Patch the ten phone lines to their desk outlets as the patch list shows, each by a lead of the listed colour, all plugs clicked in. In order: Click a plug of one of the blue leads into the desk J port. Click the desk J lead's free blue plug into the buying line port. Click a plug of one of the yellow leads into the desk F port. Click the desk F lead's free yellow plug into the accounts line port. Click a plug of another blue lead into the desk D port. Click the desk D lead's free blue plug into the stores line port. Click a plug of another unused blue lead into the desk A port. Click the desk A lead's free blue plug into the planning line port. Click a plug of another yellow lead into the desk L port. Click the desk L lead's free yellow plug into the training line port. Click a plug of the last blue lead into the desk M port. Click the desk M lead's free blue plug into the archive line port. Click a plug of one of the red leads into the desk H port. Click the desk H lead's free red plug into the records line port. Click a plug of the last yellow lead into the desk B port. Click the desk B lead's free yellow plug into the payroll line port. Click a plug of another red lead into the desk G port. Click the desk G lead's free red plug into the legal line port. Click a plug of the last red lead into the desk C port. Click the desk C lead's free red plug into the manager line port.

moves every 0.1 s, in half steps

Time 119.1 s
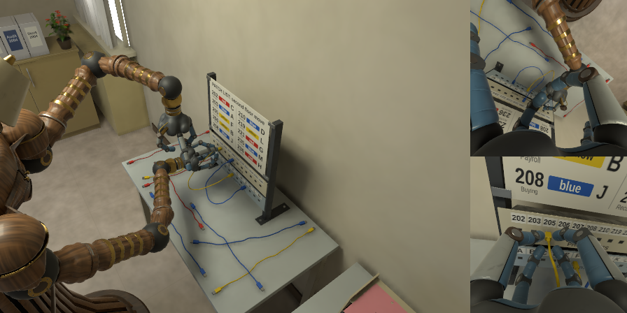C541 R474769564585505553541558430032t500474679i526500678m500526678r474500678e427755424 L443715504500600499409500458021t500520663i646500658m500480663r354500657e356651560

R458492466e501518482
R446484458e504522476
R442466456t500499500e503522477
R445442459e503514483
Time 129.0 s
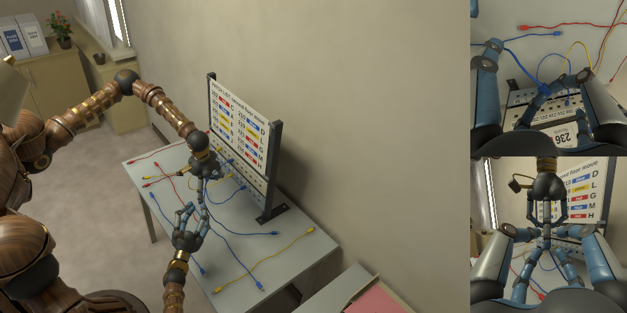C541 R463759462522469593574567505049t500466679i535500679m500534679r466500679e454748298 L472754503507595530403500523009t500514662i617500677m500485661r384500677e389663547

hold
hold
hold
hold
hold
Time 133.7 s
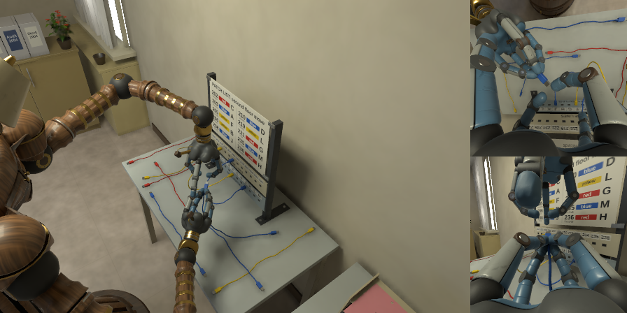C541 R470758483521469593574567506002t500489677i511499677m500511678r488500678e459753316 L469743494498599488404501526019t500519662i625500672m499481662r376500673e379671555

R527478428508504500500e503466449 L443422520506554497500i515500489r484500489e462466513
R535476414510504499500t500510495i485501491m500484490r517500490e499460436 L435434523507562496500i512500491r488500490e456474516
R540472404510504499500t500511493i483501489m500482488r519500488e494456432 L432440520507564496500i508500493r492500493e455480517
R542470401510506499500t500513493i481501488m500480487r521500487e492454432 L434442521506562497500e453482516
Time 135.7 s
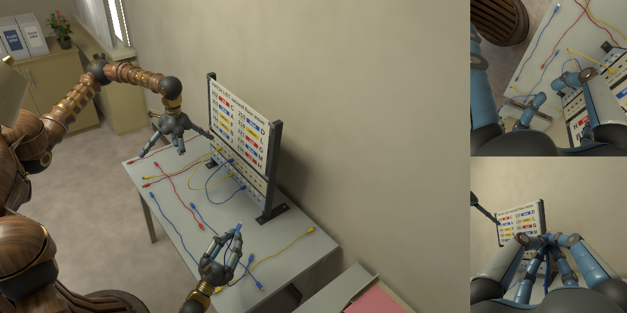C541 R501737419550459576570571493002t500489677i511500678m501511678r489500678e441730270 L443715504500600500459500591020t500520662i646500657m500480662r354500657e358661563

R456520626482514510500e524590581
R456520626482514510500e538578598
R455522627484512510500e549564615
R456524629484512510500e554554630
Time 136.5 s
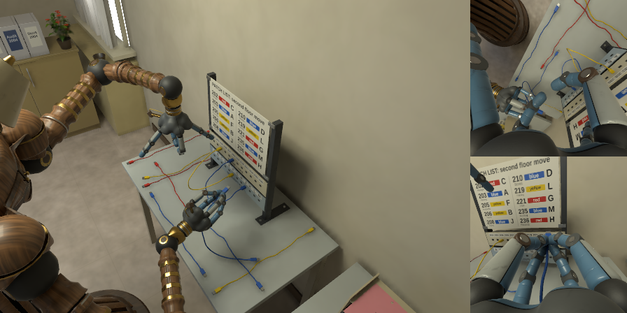C541 R487748473569483571556574464002t500489677i511500678m501511678r489500678e457758321 L443715505500600500459500591020t500520662i646500657m500480662r354500657e358660563

R463522607489512506500e500538641
R465526606492512506500e490532637
R467534600492510503500e482528629
R469542593493508501500e477522613
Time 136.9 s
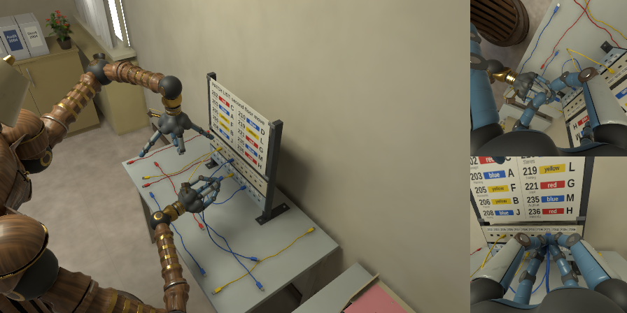C541 R480754497575490565550573453002t500489677i511500678m501511678r489500678e456765350 L443715505500600500459500591020t500520662i646500657m500480662r354500657e358660563

R473548586496506501500e473518603
R475552582497506500500e472514596
R475556582497504500500e469508593
R475556582497504503500e467502592
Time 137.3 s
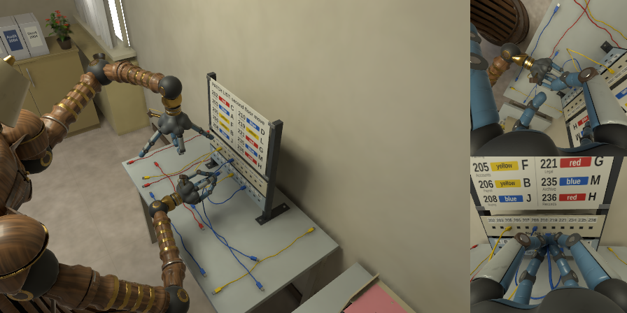C541 R476766516578492562548572449002t500489677i511500678m501511678r489500678e450769372 L443715505500600500459500591020t500520662i646500657m500480662r354500657e358660563

R475556579497504503500e466498593
R473556581494504503500e463494593
R475554582494504503500e460490593
R476554581496504504500e456484595
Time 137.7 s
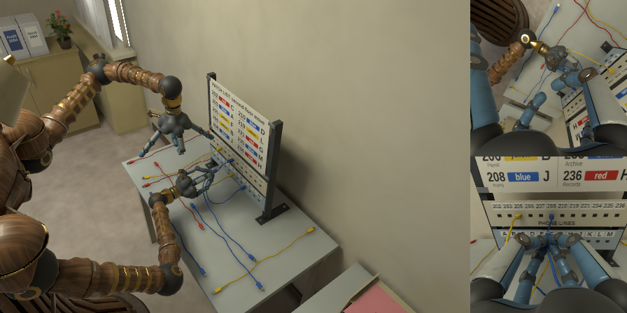C541 R472778534581495559544571445002t500489677i511500678m501511678r489500678e442768393 L443715505500600500459500591020t500520662i646500657m500480662r354500657e358660563

R479552575494502506500e455482588
R484544564494502506500e458480576
R496536549e466480562
R510530535
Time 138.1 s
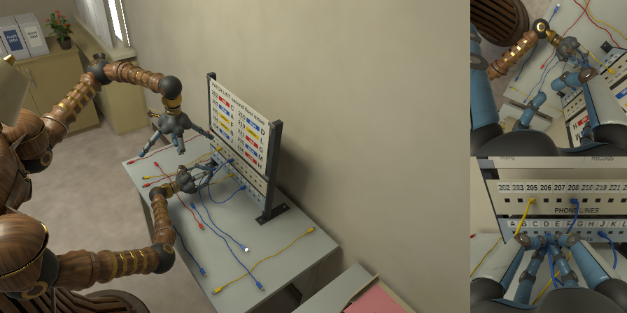C541 R469789549582499557541571442002t500489677i511500678m501511678r489500678e433764410 L443715505500600500459500591020t500520662i646500657m500480662r354500657e359660563

R520524525499500501500
R520518517
R516512510
hold
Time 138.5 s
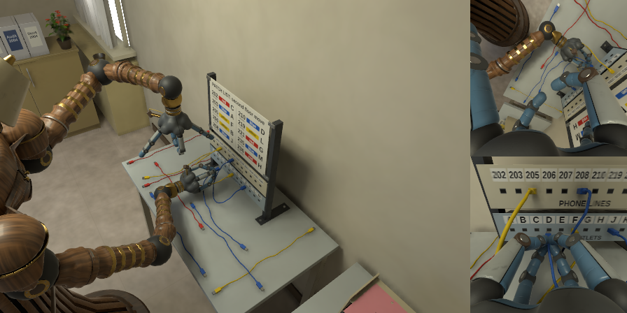C541 R473793553582499557541571442002t500489677i511500678m501511678r489500678e430762415 L443715505500600500459500591020t500520662i646500657m500480662r354500657e359660563

Rt500509495i486500491m499484491r516500491
Rt500508495i486500492m499485491r515500491
hold
hold
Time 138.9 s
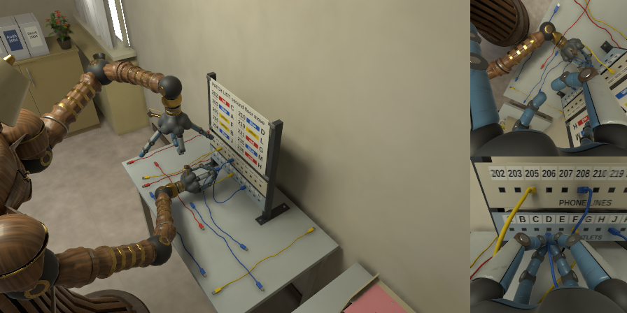C541 R474794553582500557541571442002t500489678i511500678m501511678r489500678e430762415 L443715505500600500459500591020t500520662i646500657m500480662r354500657e359660563

hold
L500498494
L501498493
L500498494
hold
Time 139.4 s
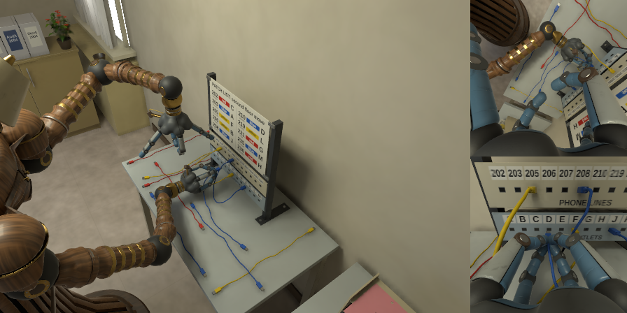C541 R474794553582500557541571442002t500489678i511500678m501511678r489500678e430762415 L443715504500600500459500591020t500520662i646500657m500480662r354500657e359660563

hold
R504496499497500500500
R510496501494502500500
R514496506494504500500
R514496508494502500500
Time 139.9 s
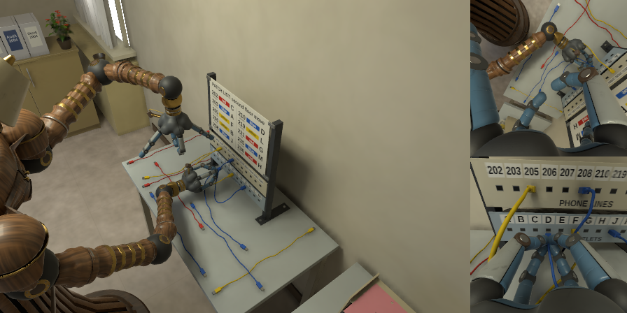C541 R476794554583502556540569439002t500489678i511500678m500511678r489500678e430761416 L443715504500600500459500591020t500520662i646500657m500480662r354500657e359660563

R513496507497502500500
R510496504e497486517 L499498496
R508496503
R508496503
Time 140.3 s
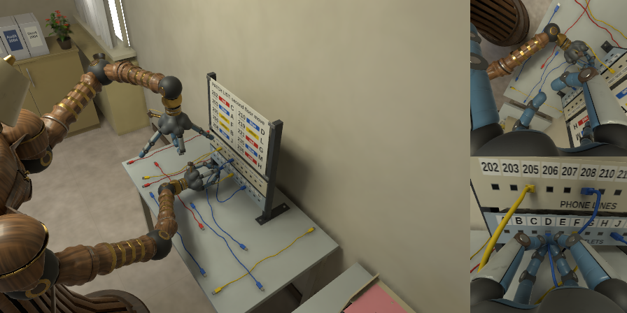C541 R479794556583502555539568438002t500489678i511500678m500511678r489500678e430758419 L443715504500600500459500591020t500520662i646500657m500480662r354500657e359660563

R508498503
R510498504
R513496507t500510494i484500490m500483490r517500490
R516496507t500512493i482500488m500481488r519501488
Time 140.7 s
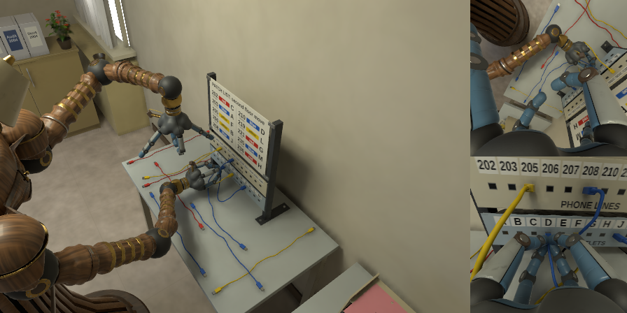C541 R480794557583502555539568438002t500489677i511500678m500511678r489499678e429758420 L443715504500600500459500591020t500520662i646500657m500480662r354500657e359660562

R516496507t500513492i480500487m500479486r521500486
R517496508
hold
hold
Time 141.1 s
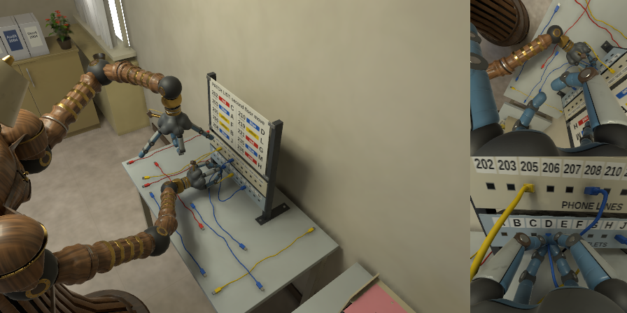C541 R481794558583502555539568438002t500489677i511500678m501511678r489500678e428757421 L443715504500600500459500591020t500520662i646500657m500480662r354500657e359660562

R504496499
R501496496
hold
hold
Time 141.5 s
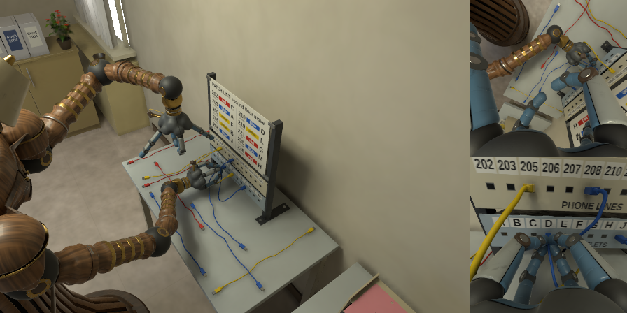C541 R481794558583503555539568438002t500489677i511499678m501511678r489499678e429757421 L443715504500600500459500591020t500520662i646500657m500480662r354500657e359660563

hold
R499496496
R497496494
hold
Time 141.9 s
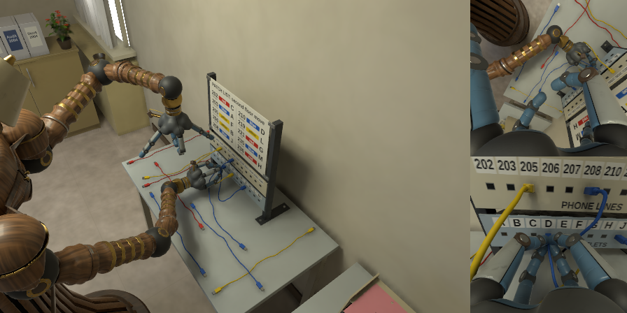C541 R481794558583503555539568438002t500489677i511499678m501511678r489499678e429757420 L443715504500600500459500591020t500520662i646500657m500480662r354500657e359660563

Rm499479487
Rt500507495i488501491m499487491r513501491
Rt500496499i501501497m499502497r499501497
Rt500488502i511501501m500512501r489501501
Rt500487502i513501502m500514502r487501501
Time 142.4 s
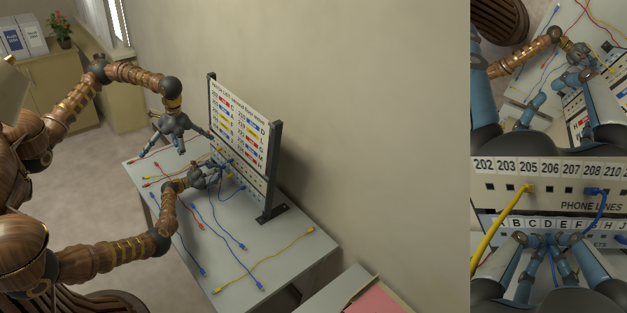C541 R482794558583503555539568438005t500487677i512500676m500511676r488500677e429757420 L443715504500600500459500591020t500520662i646500657m500480662r354500657e359660563

Rt500492502m500514503r489500502
Ri505500501m500510502r495500501
hold
Rm499503501
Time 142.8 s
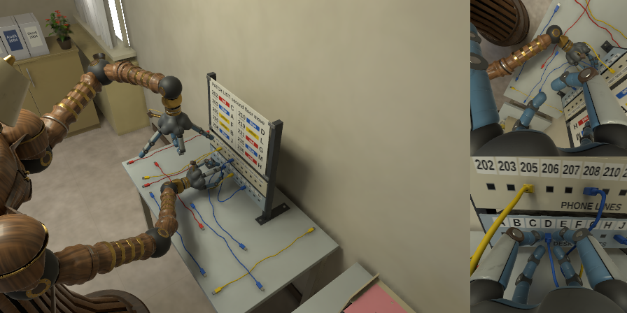C541 R481794558583503555539568438032t500476679i524500679m500527679r476500679e429758420 L443715504500600500459500591020t500520662i646500657m500480662r354500657e359660562

hold
Rm499500500
Rm500499500
Rm500498499
R499498496500500500500t500497499i503500500m500501499r497500500
R497498494497500503500t500496499i504500500m500503499r496500500
R494496494494500508500m500504500
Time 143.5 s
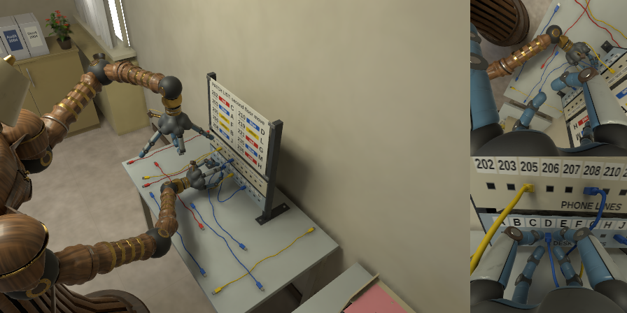C541 R481794558583503555539568437033t500474679i525500678m500527678r474500679e429758420 L443715504500600500459500591020t500520662i646500657m500480662r354500657e359660563

R493492493489500514500
R489490489484500521500e508510483
R487480484483500525500m500501501e501518479
R484472482484500524500e497518483
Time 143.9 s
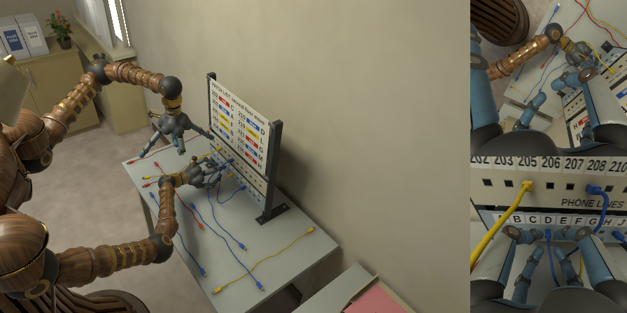C541 R479792556581522554528566430039t500472678i528500679m500530679r472500679e431761415 L443715504500600500459500591020t500520662i646500657m500480662r354500657e359660563

R489470483487500516500e497510492
R492476489493500510500m500499500e496506496
R496486493497500506500m500498500e496502501
hold
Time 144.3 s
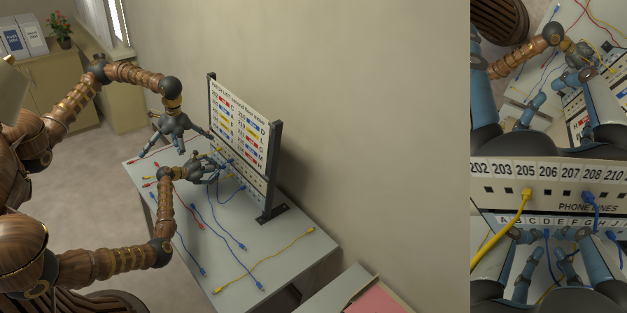C541 R477788553578534552522563426038t500472678i528500679m500530679r472500679e431763413 L443715504500600500459500591020t500520662i646500657m500480662r354500657e359660563

hold
hold
hold
R499496490501498499500
R500494483504494499500e497522475
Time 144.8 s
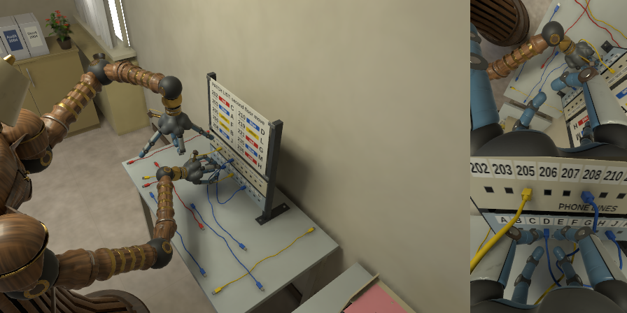C541 R477788553578533553523563426037t500472678i528500679m500528679r472500679e431763412 L443715504500600500459500591020t500520662i646500657m500480662r354500657e359660563

R503490472508488500500e494542449
R504484459510482499500
R507476453510480496500
R511468455508480494500
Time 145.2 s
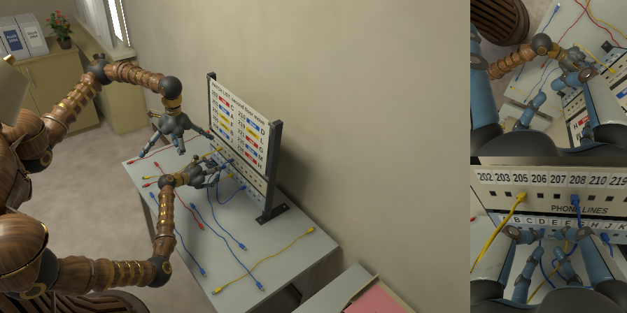C541 R477786547573530562530567432037t500472678i528500679m500528679r472500679e431773397 L443715504500600500459500591020t500520662i646500657m500480662r354500657e359660563

R510474465504484496500
R507482479503490497500
R501490490
R500494494501498499500
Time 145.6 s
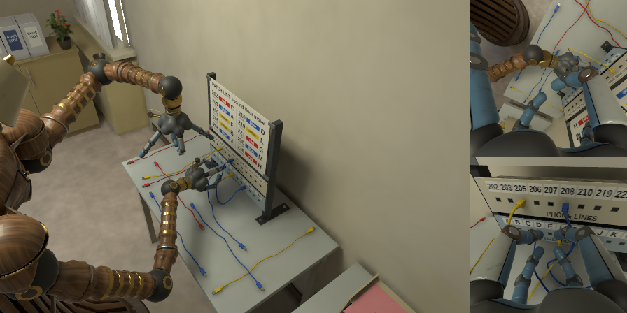C541 R479781541567526570539568438037t500472678i528500679m500528679r472500679e433776389 L443715504500600500459500591020t500520662i646500657m500480662r354500657e359660563

hold
R500498497
hold
hold
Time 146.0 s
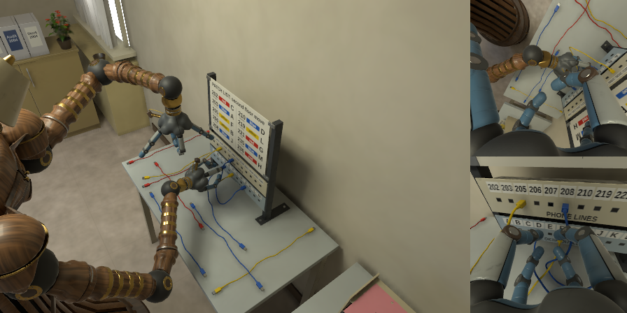C541 R479781541566526570539568438037t500472678i528500679m500528679r472500679e433776388 L443715504500600500459500591020t500520662i646500657m500480662r354500657e359660563

R489496489
R477496480
R460494469e487516482
R448486459e483520475
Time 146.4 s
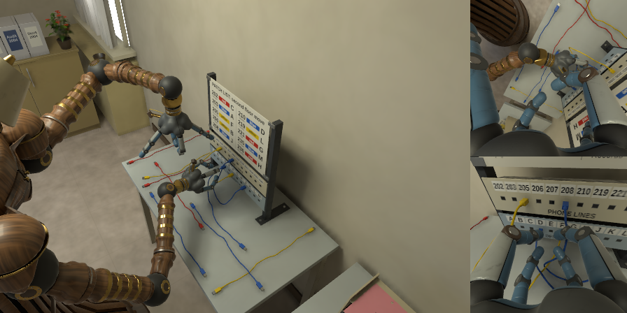C541 R474780538566526570539568438037t500472678i528500679m500528679r472500679e431779385 L443715504500600500459500591020t500520662i646500657m500480662r354500657e359660563

R445466459e483518480
R452442463e492510492
R458422469e503498503
R459408470e511490511
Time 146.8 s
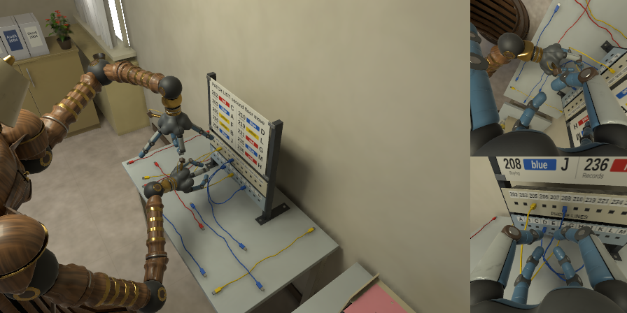C541 R463769530566526571539568438037t500472678i528500679m500528679r472500679e428782381 L443715504500600500459500591020t500520662i646500657m500480662r354500657e359660563

R451408462e506492511
R442422456e497498508
R459452470e499498507
R484482487
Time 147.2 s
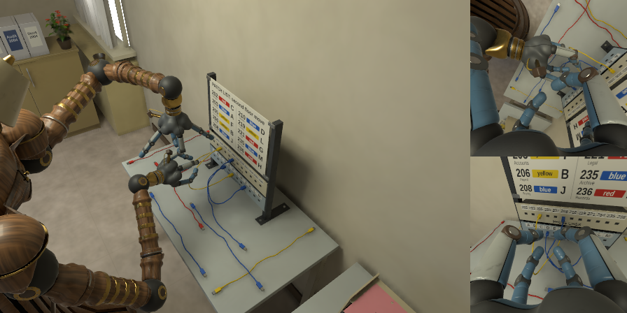C541 R452753523566526571539568438037t500472678i528500679m500528679r472500679e428782383 L443715504500600500459500591020t500520662i646500657m500480662r354500657e359660563

hold
hold
hold
R499496499e523486503
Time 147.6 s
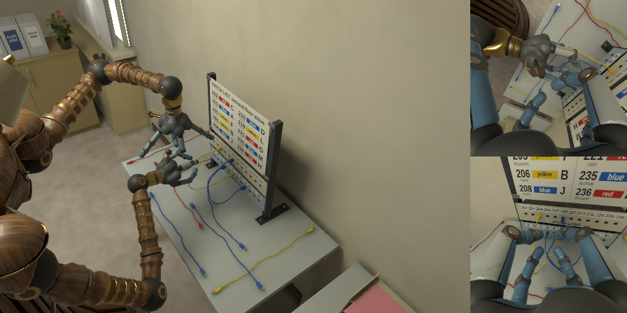C541 R452753523566526570539568438037t500472678i528500679m500528679r472500679e428781383 L443715504500600500459500591020t500520662i646500657m500480662r354500657e359660563

Re544472504
R500498497e551464503
Re551462503
Re552460504
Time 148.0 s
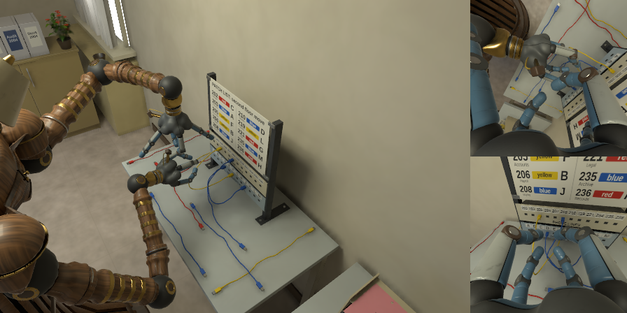C541 R452753523567525570539568438037t500472678i528500679m500528679r472500679e438775383 L443715504500600500459500591020t500520662i646500657m500480662r354500657e359660563

Re551458506
Re549454507
R497498497e548452508
Re547450510
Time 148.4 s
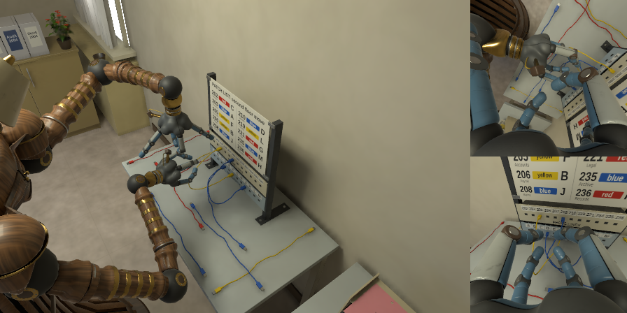C541 R452753523567525570540568438037t500472678i528500679m500528679r472500679e449765384 L443715504500600500459500591020t500520662i646500657m500480662r354500657e359660563

Re544450510
Re541448510
Re535452510
hold
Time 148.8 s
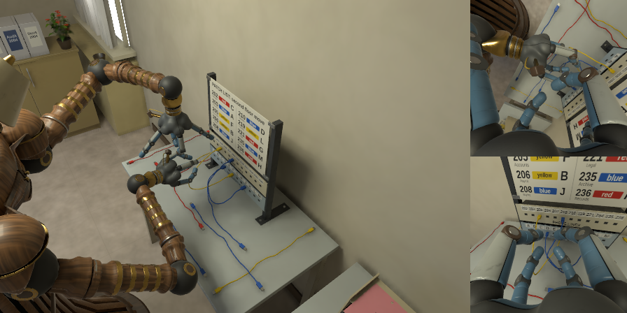C541 R452753523567525570539568438037t500472678i528500679m500528679r472500679e458755385 L443715504500600500459500591020t500520662i646500657m500480662r354500657e359660563

hold
hold
R503498489501500499500t500498500i502500500m500502499r498500500
R508500477503500497500t500493500i507500500m500506499r493500500e492526472 L501498496
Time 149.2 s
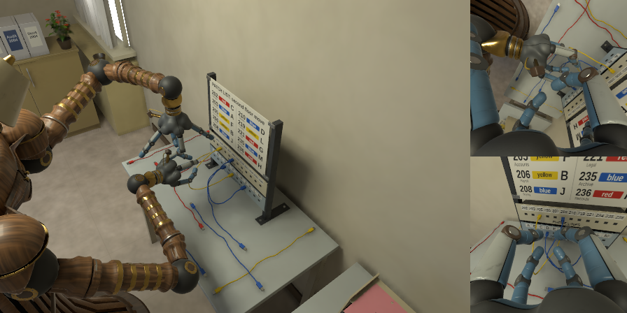C541 R452753523566525570539568438037t500472678i528500679m500528679r472500679e458754385 L443715504500600500459500591020t500520662i646500657m500480662r354500657e359660563

R517502460507500493500m500506500e484546445 L510504490500506500500
R525502441510498490500e493540422 L521510482500512500500
R537504421514498486500e506526398 L542520469501520499500
R544508408516500484500e510516383 L562530460501528499500
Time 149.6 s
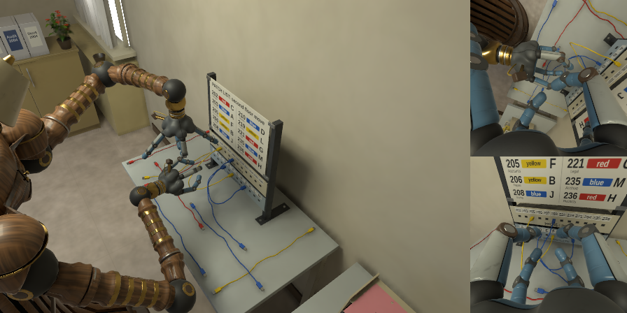C541 R457753513567517572544569442049t500465678i534500679m500534679r465500679e457762368 L447717502500600500465500594020t500520662i646500657m500480662r354500657e365662561

R548508404516500484500e509508376 L572536453500532500500
R548506404516498484500e506502376 L575538453500534500500
R547508402514498483500e503494373 L576540452501538499500
R547508400514498483500e497486373 L579542449503540497500
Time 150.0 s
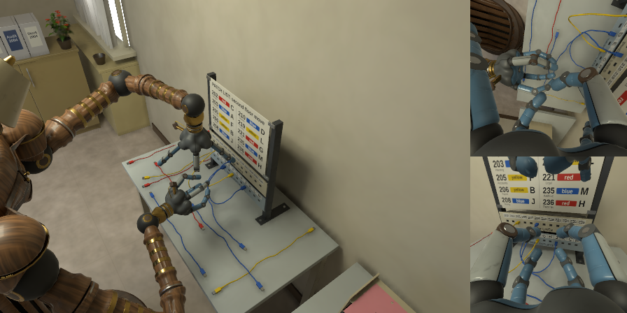C541 R468755489567499574554569452050t500465678i535500679m500534679r465500679e457763340 L465727491499600500494500600020t500520662i646500658m500480662r354500657e383668553

R550506394514498486500e493476371 L583542445500540497500
R554508387513498487500e487468368 L589546442500542497500
R558508383513498487500e482462368 L596548441501546496500
R561508380511498489500e476456374 L598550439500546497500
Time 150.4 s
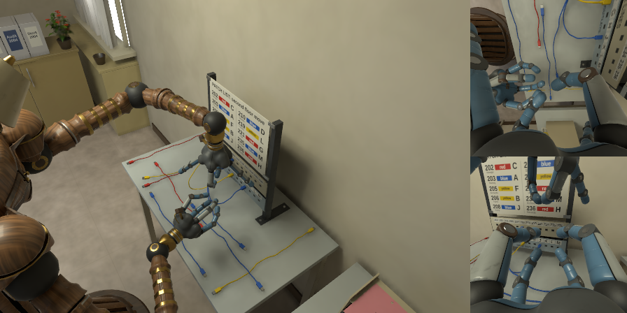C541 R479756464565484574562567460050t500465678i535500679m500534679r465500679e454757311 L485737478499600500527500596020t500520662i646500658m500480662r354500657e402675539

R561508380510498493500e473450383 L598552439500546497500
R559508381508498494500e470444391 L598552442501546496500
R559508381507498496500e469440401 L591558446501542496500
R558506383506498497500e469436409 L572574456501534496500
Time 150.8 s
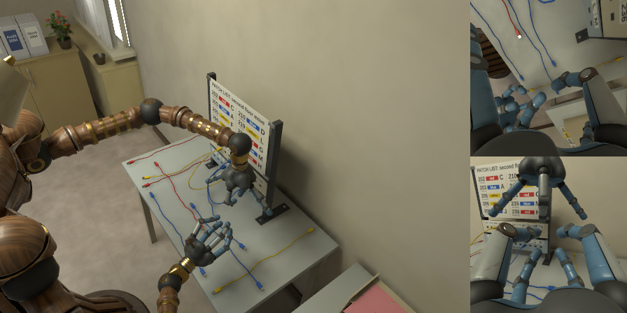C541 R492758437563477574565567465050t500465678i535500679m500534679r465500679e446745286 L507749464498600500558501581020t500520662i646500658m500480662r354500657e418682519

R557506384e472434421 L551592469501526496500
R552504391503500500500e476436434 L530600484500516494500
R545504404503498500500e480442449 L514604494500508494500
R538502422e486452463 L503606500
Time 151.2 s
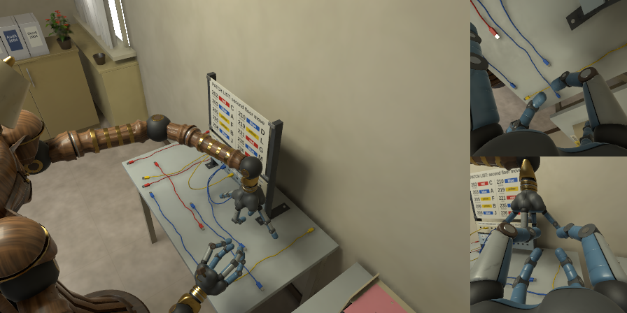C541 R503759413562475574566568468050t500465678i535500679m500534679r465500679e439730270 L515771459499600500569501572020t500520662i646500658m500480662r354500657e424694510

R530502439501500501500e492462475 L499608504
R520500460 L499608504
R510498479 L496606501
R503498492 L496598501e503554477
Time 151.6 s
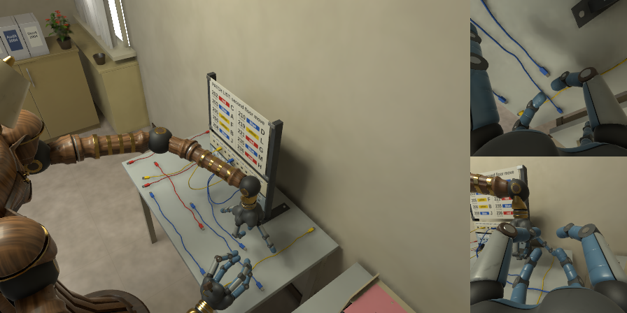C541 R508760404562475574565569469050t500465678i535500679m500534679r465500679e437724265 L515792459499600500569500572020t500520662i646500658m500480662r354500657e424707507

L496584501e503540477
L497558503
L496534501
L497514500
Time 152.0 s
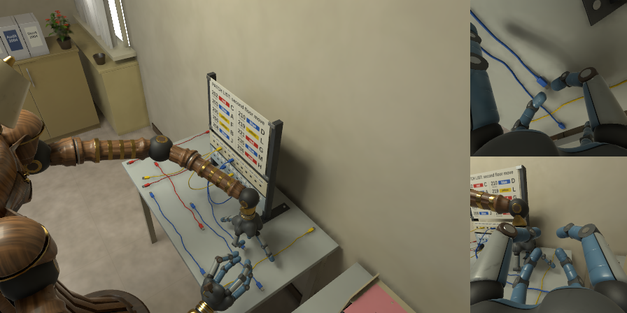C541 R508760403562475574565569468050t500465678i535500679m500534679r465500679e437724265 L515810459500600500569500572020t500520662i646500658m500480662r354500657e423714504

hold
L496498501500500500500
hold
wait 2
R497498503 L497496503
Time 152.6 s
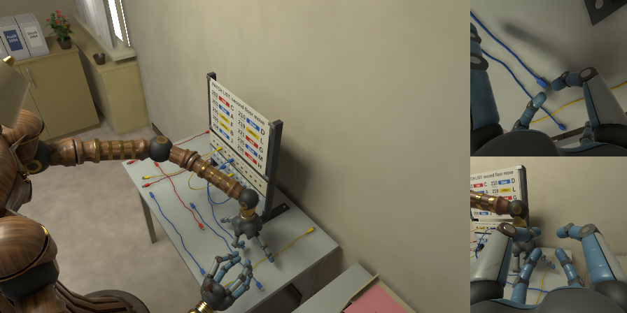C541 R508760403562475574565569468050t500465678i535500679m500534679r465500679e437724265 L515810460500600500569500572020t500520662i646500658m500480662r354500657e423715504

hold
L497498503
L496498501
R496498501
hold
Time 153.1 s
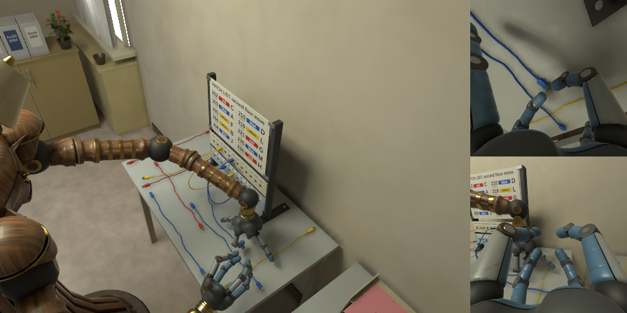C541 R508760403562475574565569468050t500465678i535500679m500534679r465500679e437724265 L515810460500600500569500572020t500520662i646500658m500480662r354500657e423714504

L494506497
L489516494500504500500
L486524492500506500500
L486528492499504499500
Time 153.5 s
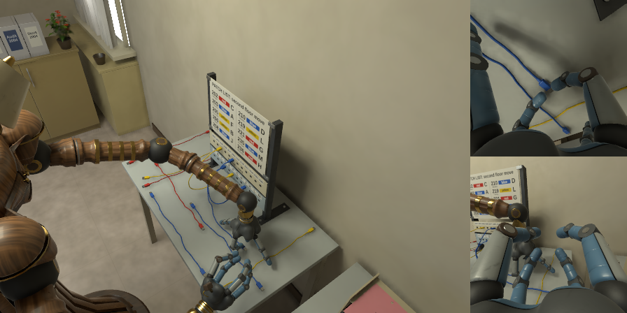C541 R508760403562475574565569468050t500465678i535500679m500534679r465500679e437725265 L513814459500600500571500570020t500520662i646500658m500480662r354500657e423716504

L489526492499504499500
L493520496
L496516499
L497514500
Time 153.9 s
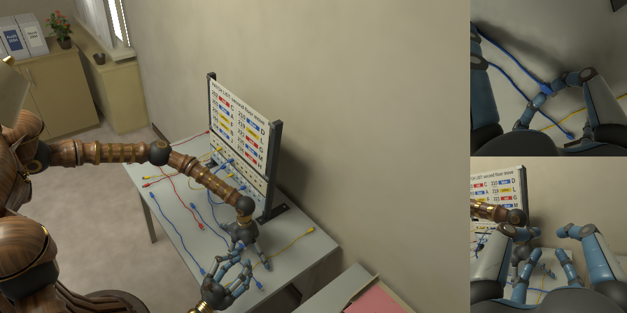C541 R508760403562475574565569468050t500465678i535500679m500534679r465500679e437724265 L512819457500600500572500569020t500520662i646500658m500480662r354500657e422720503

L497508500t500496501m500504501
Lt500496501m500504501
R499498501 Lt500496501m500504501
Lt500495500m500504500
Lt500498499i499500501m500504498r501500501
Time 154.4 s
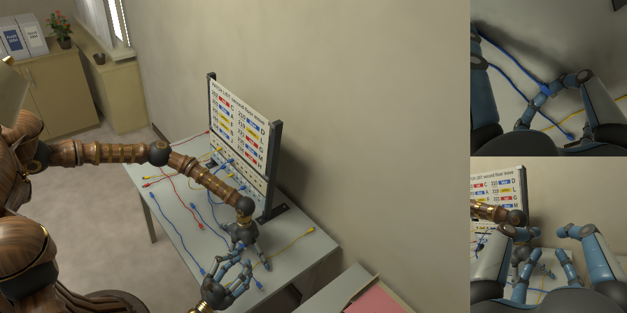C541 R508760403562475574565569468050t500465678i535500679m500534679r465500679e437724265 L512820457500600500572500569012t500515663i646500657m500484663r354500657e422720503

L496504501t500495496i496500504m500509494r504500504
Lt500492493i492500507m500514489r508500507
Lt500491494i491500507m500515490r509500507
Lt500491494i491500508r509500507
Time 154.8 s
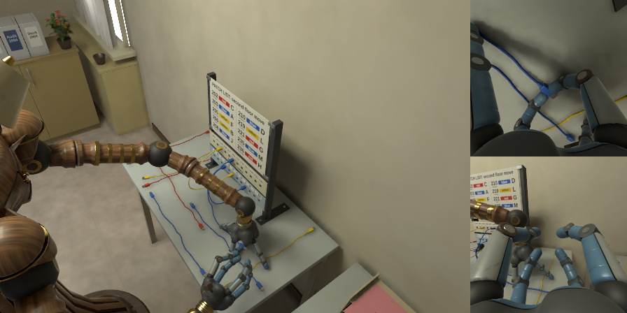C541 R508760403562475574565569468050t500465678i535500679m500534679r465500679e437725265 L512820458500600500572500569009t500514662i645500659m500485661r360500663e422720503

Lr508500506
L497496500r508500506
L497486500
L493472504i491500507r508500506e503482508
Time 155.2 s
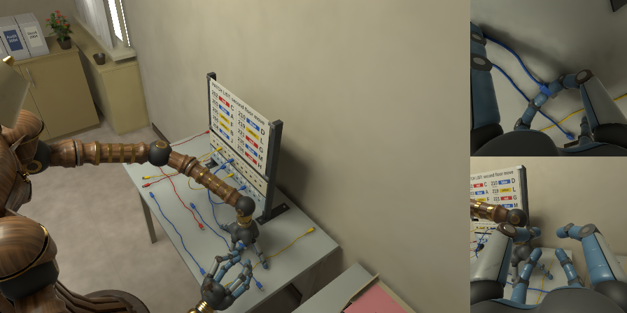C541 R508760403562475574565569468050t500465678i535500679m500534679r465500679e437725265 L512819457500600500572500569009t500514662i642500661m500485662r364500666e422720503

L490458510i492500506r508500505
L484438518i492500506
L475418525i492500505
L470404535497496503500i495500503r504500502e480456551
